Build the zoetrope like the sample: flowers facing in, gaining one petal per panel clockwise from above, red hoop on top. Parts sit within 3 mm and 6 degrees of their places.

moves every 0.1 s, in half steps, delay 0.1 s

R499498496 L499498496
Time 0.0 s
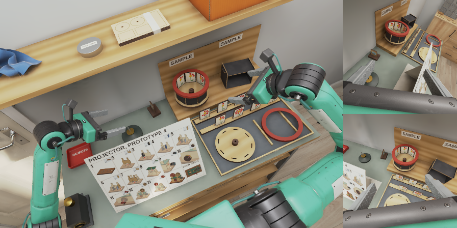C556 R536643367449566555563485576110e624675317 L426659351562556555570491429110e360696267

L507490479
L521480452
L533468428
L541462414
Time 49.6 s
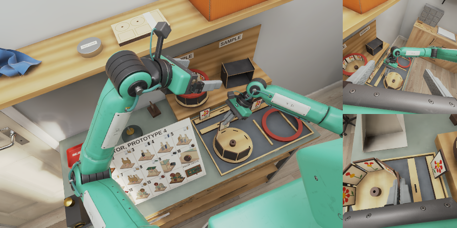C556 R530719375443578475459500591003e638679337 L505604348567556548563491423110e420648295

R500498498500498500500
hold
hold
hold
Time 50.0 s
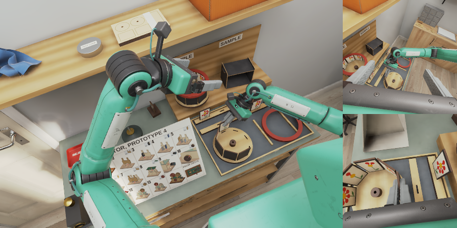C556 R530719374443578474458500591003e637679337 L505604348567556548563491423110e420648295

R497500493500500498500
R496502489501498496500
R498506491
R499508496
R500510498
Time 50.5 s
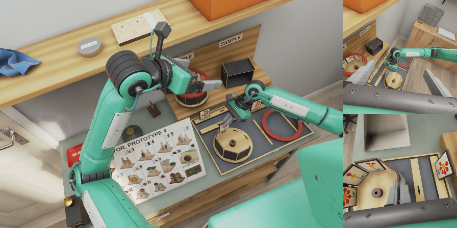C556 R530720373445579474457500590003e637679337 L505604348567556548563491423110e420648295

R500510498
R500510498
R500508498
hold
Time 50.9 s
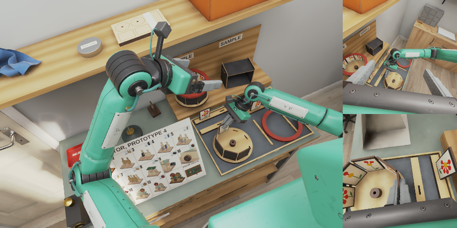C556 R530723373445579474457500590003e637680336 L505604348567556548563491423110e420648295

hold
R500500498500500500519
hold
hold
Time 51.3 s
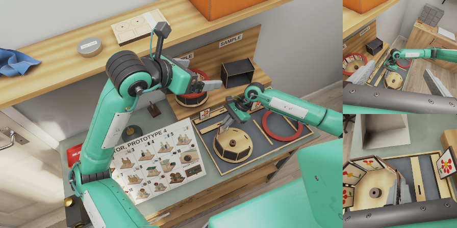C556 R530723373445579473457500590015e637680336 L505604348567556549563491423110e420648295

hold
R500494498
R500470498
R504444501
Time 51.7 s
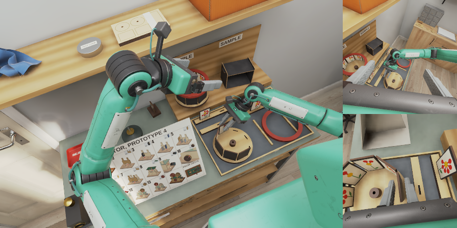C556 R530723373445579473457500590022e637680336 L505604348567556548563491423110e420648295

R525442516e513482513
R550456532500502500504e527480508
R572478545500502500500
R579490555500504500500
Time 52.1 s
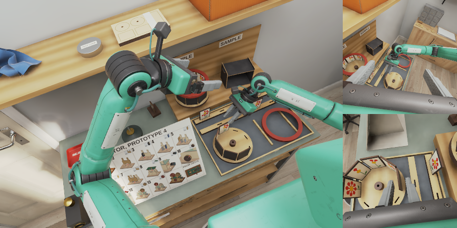C556 R536712378444579474458500591026e641676338 L505604348567556548563491423110e420648295

R583498558500504500500
R581500558500504498500
R583500558502504499500
R581498556502504500500
